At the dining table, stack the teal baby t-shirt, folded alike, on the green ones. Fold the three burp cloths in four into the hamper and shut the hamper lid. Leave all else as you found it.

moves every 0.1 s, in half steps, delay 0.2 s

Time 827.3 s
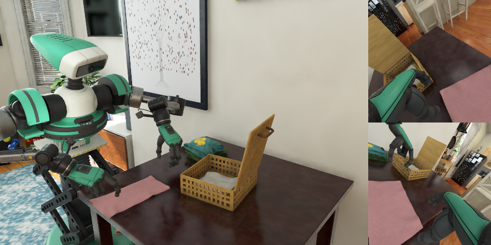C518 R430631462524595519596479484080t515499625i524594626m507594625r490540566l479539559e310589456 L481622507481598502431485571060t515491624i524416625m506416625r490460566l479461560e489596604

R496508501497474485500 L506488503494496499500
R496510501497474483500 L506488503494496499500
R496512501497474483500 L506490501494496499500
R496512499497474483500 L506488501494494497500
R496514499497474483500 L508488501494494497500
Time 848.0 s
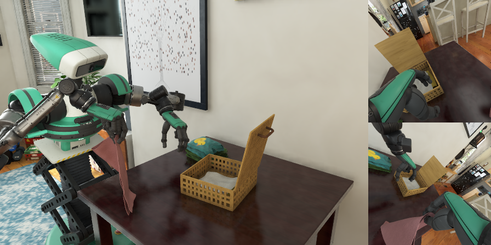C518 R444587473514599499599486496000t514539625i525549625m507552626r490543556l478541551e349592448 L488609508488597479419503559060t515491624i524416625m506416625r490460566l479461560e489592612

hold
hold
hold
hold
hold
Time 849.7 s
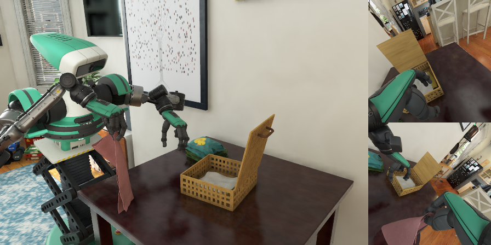C518 R444583471513599497598487483000t514539625i525549625m507552626r490543556l478541551e351589448 L488608507489597477418504558060t515491624i524416625m506416625r490460566l479461560e489592612

R504480491500528502500 L500494500496496499500
R503486492500526502500 L500494498496496499500
R503490494498526502500 L500496498496498499500
R505494495498526502500 L498496498496498497500
R507498495500526502500e520468504 L500496498496496497500
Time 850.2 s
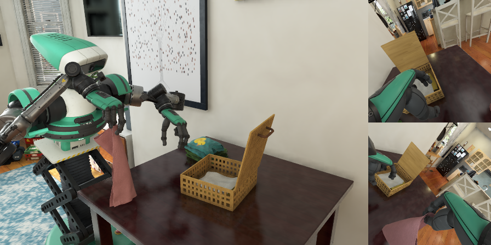C518 R445578469510599493591488461000t514539625i525549625m507552626r490543556l478541551e357583448 L489606507490596474416507555060t515491624i524416625m506416625r490460566l479461560e490592612

R507500495500526502500e512458502 L500496498
R505500495500526500500e508458501 L498496498496498499500
R505500495500526500500e509460504 L498496498496498499500
R505500495500528502500e515458507 L500496498498498500500
R507500497500526502500e511458506 L500494498496496499500
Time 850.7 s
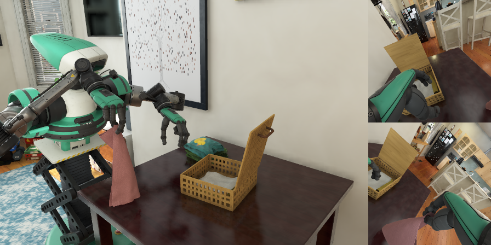C518 R447576468506599491579489440000t514539625i525549625m507552626r490543556l478541551e361575448 L489604506492595470415510552060t515491624i524416625m506416625r490460566l479461560e490592612

R507502495500526502500e515458509 L500496498
R507500495500526500500e514458511 L500496498496498499500
R505500495500526500500e514464511 L500496498496498499500
R505500495500526502500e518462513 L500496498496498499500
R505500495500526502500e520460516 L500496498498498500500
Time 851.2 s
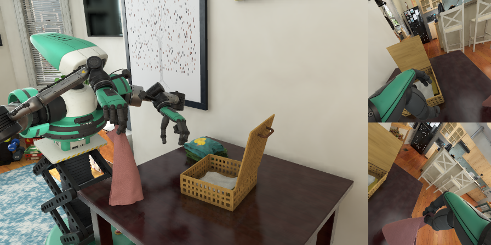C518 R449576466502599489560490421000t514539625i525549625m507552626r490543556l478541551e364565450 L489602505494594467414512550060t515491624i524416625m506416625r490460566l479461560e490592611

R507500495500528502500e514460515 L500496498498496500500
R507500495500526502500e517460517 L500496498496496499500
R505500495500526502500e517464517 L498496498496498499500
R505502497500526500500e517464519 L498496498496498499500e500492500
R507500495500526500500e517462521 L498496498e503498494
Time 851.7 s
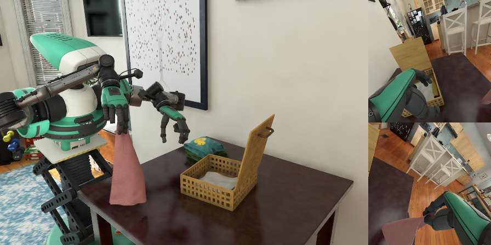C518 R450576464497599489538491408000t514539625i525549625m507552626r490543556l478541551e368555454 L489601504495593464413514547060t515491624i524416625m506416625r490460566l479461560e490592611

R507502495500526502500e516464523 L500500498498498500500
R507500495500526502500e520468524 L501496496496496499500
R505498495500526502500e520472524 L501494496
R505500495500526502500e522472526 L498496498496498497500
R505502495500528500500e519470528 L498498498496498497500
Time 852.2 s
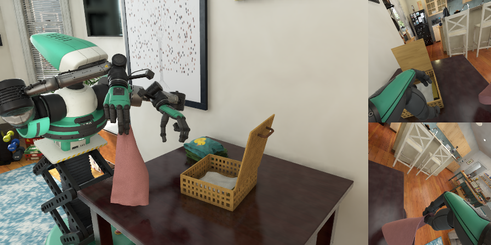C518 R452576463494599490517491402000t514539625i525549625m507552626r490543556l478541551e373547460 L489599503496592461412515545060t515491624i524416625m506416625r490460566l479461560e490592610

R507500495500528500500e517466531 L498496498496498499500
R507500495500526502500e518468534 L498498498498496500500
R505502495500526502500e520472534 L500498498498496500500
R505500495500526502500e520474534 L501496496496498499500
R505500495500526500500e522476534 L501498496496498499500
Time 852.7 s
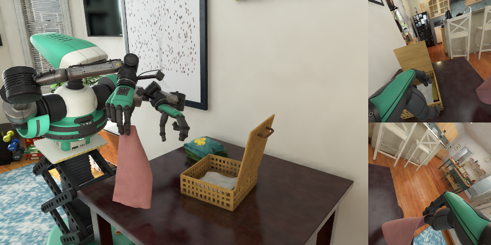C518 R454576461489599492489491401000t514539625i525549625m507552626r490543556l478541551e378539467 L489598502499591459411518542060t515491624i524416625m506416625r490460566l479461560e490592609

R505500495500526500500e522480534 L498498498496498499500
R505502495500526502500e526484537 L498500498496496499500
R507502495500526502500e527484541 L500498498
R507502495500526500500e527486541 L500498498498498500500
R505500495500526500500e527492539 L501498496496498499500
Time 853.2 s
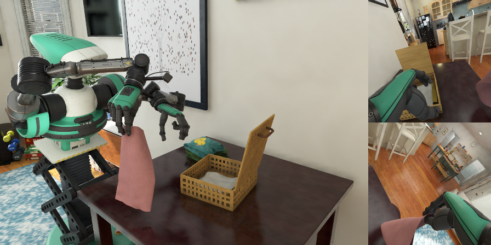C518 R455576460486599495467491406000t514539625i525549625m507552626r490543556l478541551e385534476 L489597501500590455410520539060t515491624i524416625m506416625r490460566l479461560e490592609

R503500494500524502500e527494541 L499498496496498499500
R505500497500520502500e527498539 L498500498498498500500
R505502497500516500500e523500532 L498500498498498500500
R502502498500512500500e518500526 L500500498
R500500498500508500500
